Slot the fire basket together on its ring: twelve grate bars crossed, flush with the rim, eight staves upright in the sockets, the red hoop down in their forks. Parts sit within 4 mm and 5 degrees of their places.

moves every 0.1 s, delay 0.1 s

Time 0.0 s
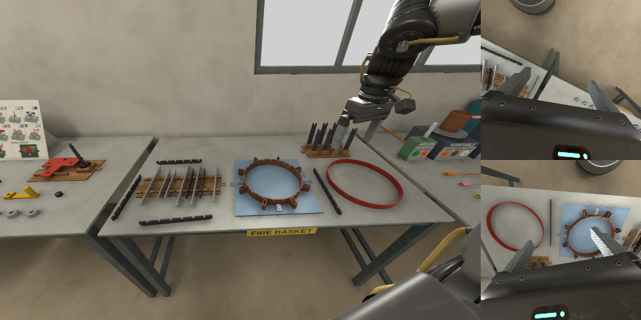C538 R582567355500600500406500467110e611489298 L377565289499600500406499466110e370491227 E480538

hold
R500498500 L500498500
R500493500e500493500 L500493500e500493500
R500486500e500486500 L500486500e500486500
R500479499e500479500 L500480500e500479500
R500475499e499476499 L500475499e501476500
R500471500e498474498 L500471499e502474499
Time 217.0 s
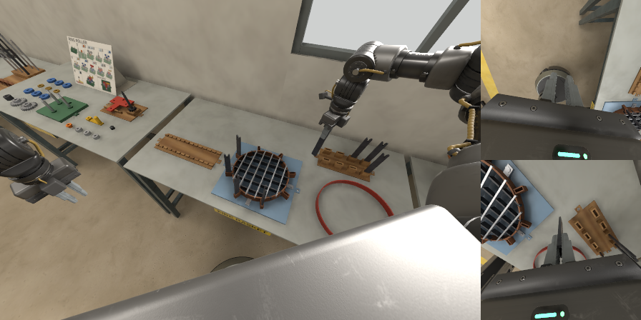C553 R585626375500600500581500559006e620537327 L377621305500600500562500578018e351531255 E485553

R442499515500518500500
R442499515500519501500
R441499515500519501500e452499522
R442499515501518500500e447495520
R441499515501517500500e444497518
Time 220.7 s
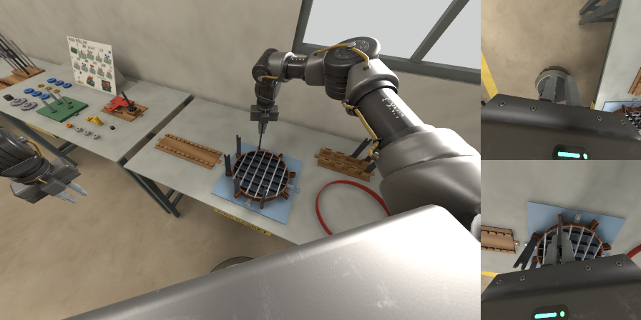C553 R525636392500600500600500497006e562546348 L377621305500600500562500578018e351531255 E485553

R500514500
R500509499
hold
hold
hold
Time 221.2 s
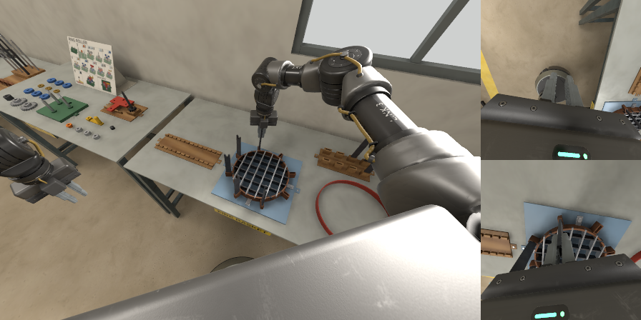C553 R525642392500600500600500497006e562550348 L377621305500600500562500578018e351531255 E485553

hold
R500501500500500500518
hold
hold
hold
hold
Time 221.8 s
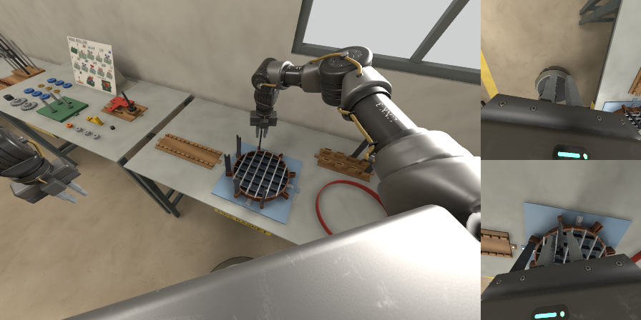C553 R525642392500600500600500497024e562550348 L377621305500600500562500578018e351531255 E485553

hold
hold
hold
R500491500
R500482500
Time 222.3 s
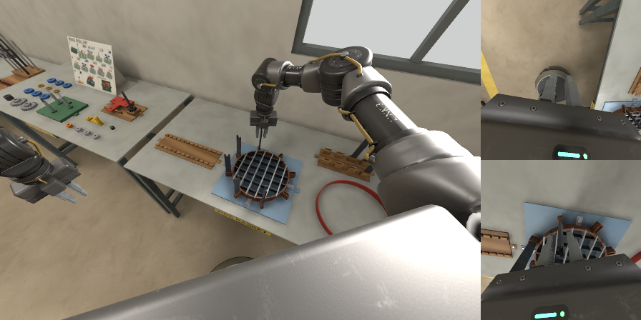C553 R525641392500600500600500497024e562550348 L377621305500600500562500578018e351531255 E485553

R500471500
R501468500
R503469500500502500500
R508476499500504500500e508480498
R517483498500508500500e517480497
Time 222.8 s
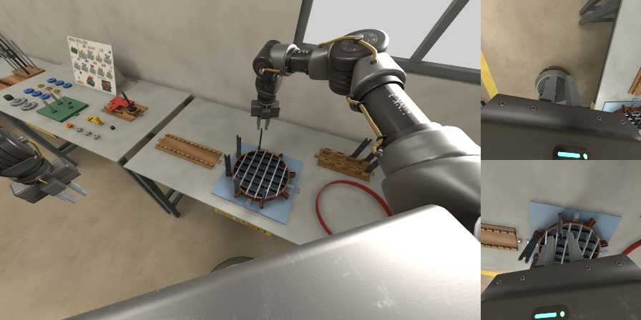C553 R526628392500600500600500495024e565540347 L377621305500600500562500578018e351531255 E485553

R526489497500512500500e524486497
R534495495500516500500e534494496
R540499495500519500500
R543501495500520500500
R543501496500521500500
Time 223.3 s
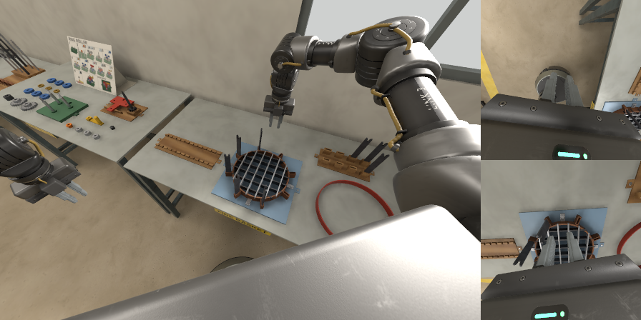C553 R540625390500600501596500472024e576537346 L377621305500600500562500578018e351531255 E485553

R543501495500521500500e535497491
R543501494499521500500e535495489
R543501494499521501500e532495489
R542502495500520500500e533501488
R542502495500520500500
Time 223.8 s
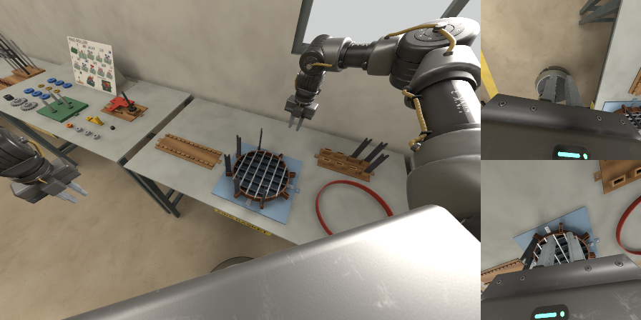C553 R563626387499600500578501438024e597536340 L377621305500600500562500578018e351531255 E485553

R542501495500520500500
R543501495500521500500
R543501495500521500500
R543501495500521500500
R542501495500520500500
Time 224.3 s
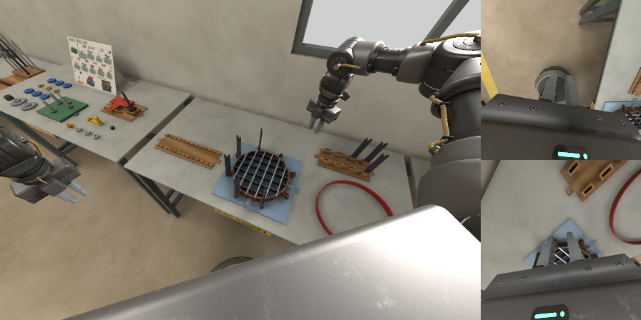C553 R584626385499600501552501415024e612539333 L377621305500600500562500578018e351531255 E485553

R542501495500520500500
R543501495500521500500
R543502495499521500500
R543502495499521500500
R542502495500520500500e515501488
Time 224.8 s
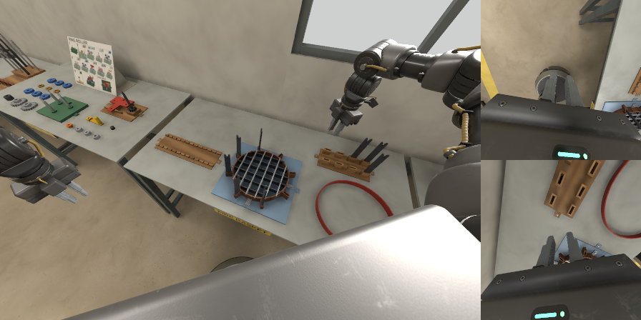C553 R605627382499600500519500402024e622542326 L377621305500600500562500578018e351531255 E485553

R542501495500520499500
R543501495500521499500
R542501495500521500500
R543501495500521500500
R542501495500520500500
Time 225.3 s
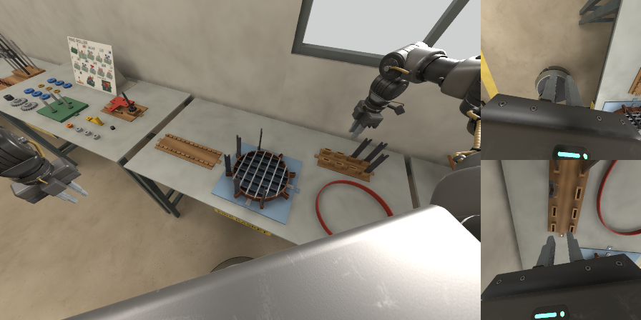C553 R623628380499600500488500401024e627542322 L377621305500600500562500578018e351531255 E485553

R539501495500518500500
R534501496500517500500
R526501497500513499500
R517500498500509499500
R508500499
